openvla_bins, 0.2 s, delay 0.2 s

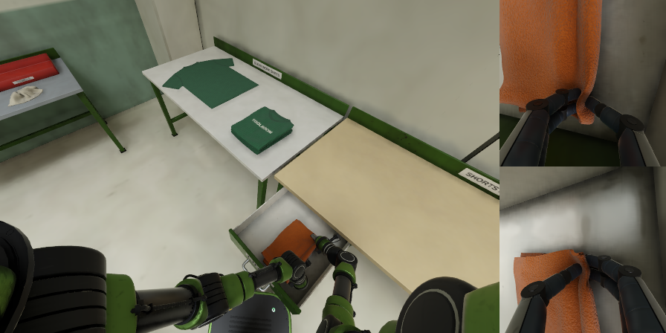R 340 383 1000, 6 25 97, 63 74 -23, 4, tips 0 -9 142, 12 11 145, -12 13 145. L 184 498 913, -7 39 92, 64 73 -26, 4, tips 0 11 144, 12 -10 146, -12 -10 145. Base. Head 4 53. Camera 1727, 0 -60 -80

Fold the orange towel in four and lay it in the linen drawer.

128 127 127 128 128 128 5 128 109 136 128 145 134 128 144 133 128 128 128 128 128 128 0 128 149 136 128 109 134 128 110 134 128 128 128 128 128
